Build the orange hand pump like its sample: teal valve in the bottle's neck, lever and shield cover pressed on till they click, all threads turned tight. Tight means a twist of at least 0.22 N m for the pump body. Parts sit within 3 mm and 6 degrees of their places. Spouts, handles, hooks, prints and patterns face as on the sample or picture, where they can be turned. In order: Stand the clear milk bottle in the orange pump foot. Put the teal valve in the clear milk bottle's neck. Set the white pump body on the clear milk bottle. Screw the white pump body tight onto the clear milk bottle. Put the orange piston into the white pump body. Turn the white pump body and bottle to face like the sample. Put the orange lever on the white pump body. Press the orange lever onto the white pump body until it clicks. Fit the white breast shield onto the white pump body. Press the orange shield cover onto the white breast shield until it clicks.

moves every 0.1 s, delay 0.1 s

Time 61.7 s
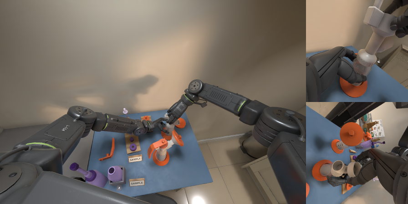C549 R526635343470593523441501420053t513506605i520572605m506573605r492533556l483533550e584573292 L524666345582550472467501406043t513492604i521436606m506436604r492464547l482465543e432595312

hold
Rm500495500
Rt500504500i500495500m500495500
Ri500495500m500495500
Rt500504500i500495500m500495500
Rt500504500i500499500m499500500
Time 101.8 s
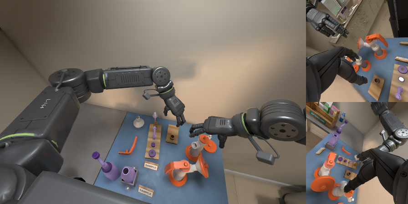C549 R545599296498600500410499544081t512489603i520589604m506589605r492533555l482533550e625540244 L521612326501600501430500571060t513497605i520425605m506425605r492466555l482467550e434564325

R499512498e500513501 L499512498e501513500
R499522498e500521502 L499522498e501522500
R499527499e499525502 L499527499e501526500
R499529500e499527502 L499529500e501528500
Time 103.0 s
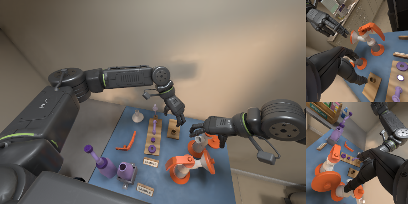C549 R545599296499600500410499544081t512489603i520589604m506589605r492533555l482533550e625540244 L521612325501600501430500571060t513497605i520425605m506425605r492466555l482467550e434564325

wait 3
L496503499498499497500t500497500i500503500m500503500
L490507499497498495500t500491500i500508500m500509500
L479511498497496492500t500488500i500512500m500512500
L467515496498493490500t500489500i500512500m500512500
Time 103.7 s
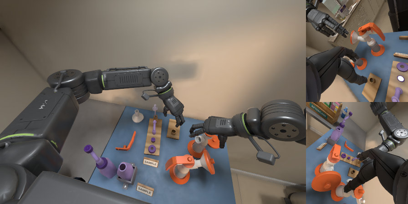C549 R545599296498600500410499544081t512489603i520589604m506589605r492533555l482533550e624540244 L520613325503600499429503570054t513495605i520428605m506428605r492466555l482467550e432565324

L455519494501489490500t500490500i500505500m500505500
L447523492506485492500t500497500i500505500m500505500
L445526492510483495500t500497500
L448529492512482497500i499503500m500502500e443496462
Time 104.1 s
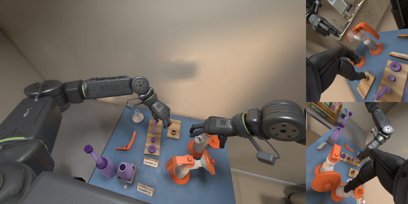C549 R545599296498600500410499544081t512489603i520589604m506589605r492533555l482533550e625540243 L509619324514599500423511563033t513483605i520438606m506438605r492466555l482467550e414570316

L452532494513482498500t500491498i499506499m499505499r500500499l500500499
L456534495513483498500t500498500i500502500m500501500r500500501l501500500
L459536496514483498500i500499500
L461537497514483499500r500500501l500500501
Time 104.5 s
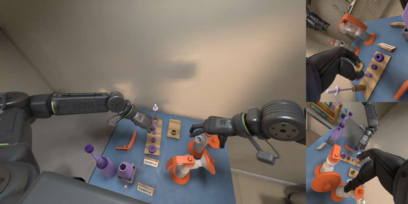C549 R545599296498600500410499544081t512489603i520589604m506589605r492533555l482533550e625540244 L491629323516597518411506546023t513479604i520443605m505442605r492466555l482467549e396569303

L464536497514485499500i500498500m500499500
L468532497513487499500t500501500
L475526497511489499500
L481520498508492499500
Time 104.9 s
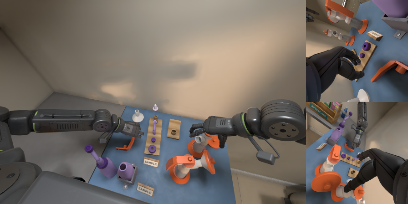C549 R545599296498600500410499544081t512489603i520589604m506589605r492533555l482533550e625540244 L478642323512592537404502528026t513480605i520441605m506441605r492466556l482467550e387570292

L489512499505495500500
hold
hold
hold
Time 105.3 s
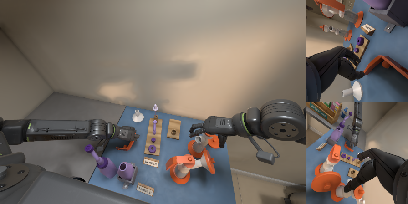C549 R545599296499600500410499544081t512489603i520589604m506589605r492533555l482533550e625540244 L471649323509589546402501519027t513481605i520441605m505441605r492466556l482467550e385572287

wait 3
L500500499
L501500499
hold
L501500499
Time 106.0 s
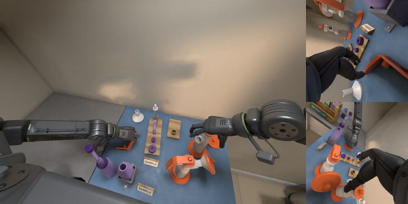C549 R545599296499600500410499544081t512489603i520589604m506589605r492533555l482533550e625540244 L471649323509588546402500519027t513481605i520441605m505441605r492466556l482467550e385572287

hold
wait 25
L500507499
L500515498t500497500i500503500m500503500
L500522498i500501500m500501500
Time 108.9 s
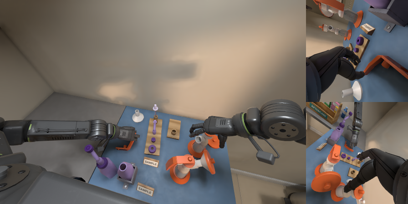C549 R545599296499600500410499544081t512489603i520589604m506589605r492533555l482533550e625540244 L471649323509588546402500519027t513481605i520441605m505441605r492466556l482467550e385573287

L500523498t500492498i500504499m500503499r500500498l500500498
L499521498t500499500i500501500m500501500r500500499l501500500
L499516499t500496499i500502500m500502500l501500500
L500510499t500501501r500500501l500500501
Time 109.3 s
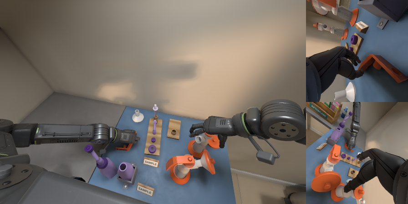C549 R545599296499600500410499544081t512489603i520589604m506589605r492533555l482533550e625540244 L471657323509588546402500519019t513476604i520443605m505443605r492466555l482467549e387577287

Lt500499500
Lt500495499i500503499m500503499r500500499l500500499
Lt500499500i500501500m500501500r499500500l501500500
Lt500495499i500502500m500502500r500500499l500500499
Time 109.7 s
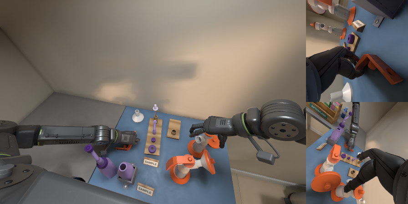C549 R545599296499600500410499544081t512489603i520589604m506589605r492533555l482533550e625540244 L471660323509588546402500519017t513475604i520445605m505445605r492466555l482467550e388579288

Lt500499501i500503501m500503501r500500501l500500501
Lt500498501m500504501
Lt500498501i500505500m500504500
Lt500496500i500506500m500505500
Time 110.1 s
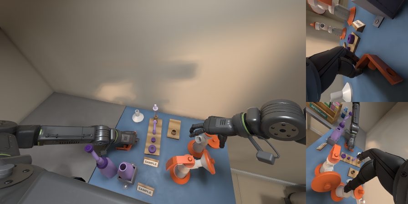C549 R545599296499600500410499544081t512489603i520589604m506589605r492533555l482533550e625540244 L471660323509588546402500519011t513472604i520448606m505449605r492466555l482467550e388579288

Lt500498500i500506500m500506500
Lt500496499i500502499m500502499
Lt501491497i499503498m500502498r500500498l500500498
Lt501488496m499502498l501500498
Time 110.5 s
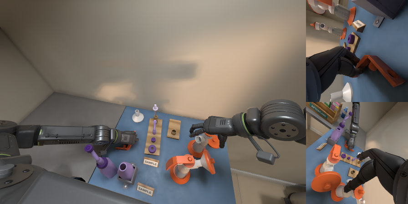C549 R545599296499600500410499544081t512489603i520589604m506589605r492533555l482533550e625540244 L471660323509588546402500519008t513472605i520452606m506452606r492466556l482467550e387579288

Lm499503498r500500497
Li499506498m499506498l501499498
Lr500500498l501500498
Lr500500498
Lr500500498l500500498
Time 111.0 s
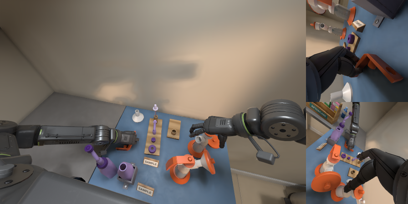C549 R545599296499600500410499544081t512489603i520589604m506589605r492533555l482533550e625540244 L471660323509588546402500519006t513470604i520451605m505451606r492466552l483467547e388579288

hold
Lm500505498r500500498l500500498
hold
Lr500500498l500499498
hold
L500497499
L500489499r500499499l500499499
L501479499499500500500
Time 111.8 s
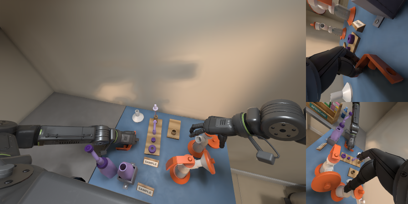C549 R545599296499600500410499544081t512489603i520589604m506589605r492533555l482533550e625540244 L471660323509588546402500519006t513470604i520451605m505451606r492466549l482466544e388579288

L505470499495499498500
L509464499491497496500
L514462500486496493500r499499499
L517462500483495492500
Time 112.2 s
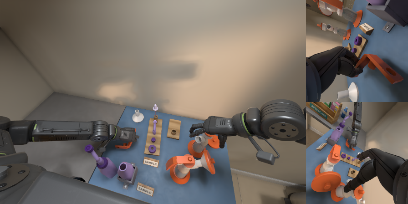C549 R545599296499600500410499544081t512489603i520589604m506589605r492533555l482533550e625540244 L473651323510590542402503518006t513470604i520451605m505451606r492466548l482465543e386573289

L519462500481495491500
L520462501480494491500
L524459501480495491500
L528457501480495491500
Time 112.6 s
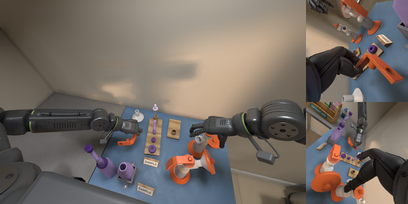C549 R545599296499600500410499544081t512489603i520589604m506589605r492533555l482533550e625540244 L479638323517596522402516509006t513470604i520451605m505451606r491465547l482465543e386568292

L532454501480496491500
L534453502480496490500
L537452503480496491500e517497522
L540452503481497491500e521497525
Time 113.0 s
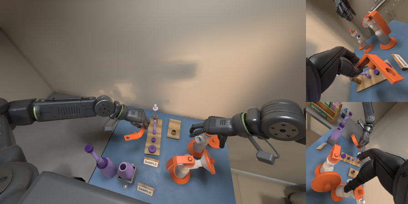C549 R545599296499600500410499544081t512489603i520589604m506589605r492533555l482533550e625540244 L488624323525597502403525500006t513470604i520451605m505451606r491465547l482465543e390567297

L542452503483497492500e525496527
L544453503484498492500e527497527
L545455503485498493500
L547457503486498494500
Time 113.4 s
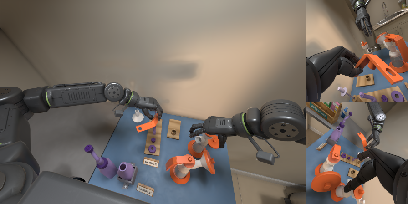C549 R545599296499600500410499544081t512489603i520589604m506589605r492533555l482533550e625540244 L505606324536591480407535488006t513470604i520451605m505451606r491465547l482465543e398565306

L548459503487498494500
L550461503487499495500
L552463503487499495500e545493526
L554467503488499496500
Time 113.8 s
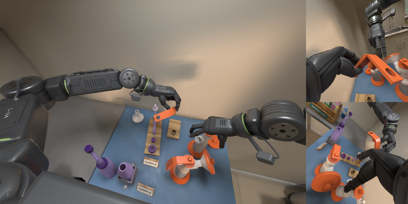C549 R545599296499600500410499544081t512489603i520589604m506589605r492533555l482533550e625540244 L522591325543584466410538480006t513470604i520451605m505451606r491465547l482465543e411564316

L556471503488499497500
L559477502488500498500
L561486501486500499500e562499515
L562497499485500500500e565505510
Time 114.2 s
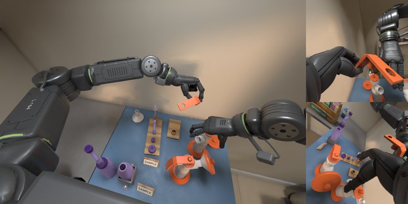C549 R545599296499600500410499544081t512489603i520589604m506589605r492533555l482533550e625540244 L539581326545577454411538475006t513470604i520451605m505451606r491465547l482465543e429562324

L559513497484500502500
L552528494483500503500
L542543492483500504500
L531554490483500505500
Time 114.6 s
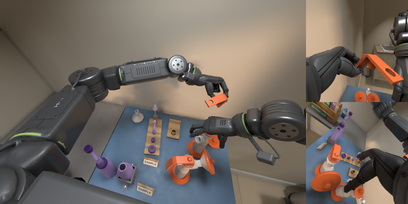C549 R545599296499600500410499544081t512489603i520589604m506589605r492533555l482533550e624540244 L562582325543566438410530469006t513470604i520451605m505451606r491465547l482465543e451565326

L520561489484500505500e532537485
L512563489485499505500
L506560490487499505500
L503552492490499504500
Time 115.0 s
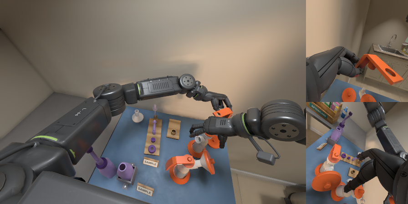C549 R545599296499600500410499544081t512489603i520589604m506589605r492533555l482533550e624540244 L572601321539554425408517465006t513470604i520451605m505451606r491465547l482465543e463578321

L501542494494500502500
L500531496497500501500
L499518497
hold
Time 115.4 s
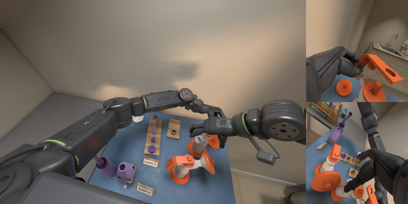C549 R545599296498600500410499544081t512489603i520589604m506589605r492533555l482533550e624540244 L573617319537547420408510463006t513470604i520451605m505451606r491465547l482465543e468587315

hold
hold
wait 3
L497498500m500506497r500499500
hold
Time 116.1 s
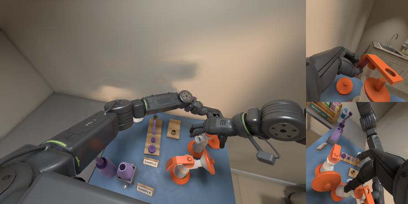C549 R545599296498600500410499544081t512489603i520589604m506589605r492533555l482533550e624540244 L573619319537548420408510463006t513470604i520451605m505451606r491465547l482465543e469588315

hold
L498499499
hold
hold
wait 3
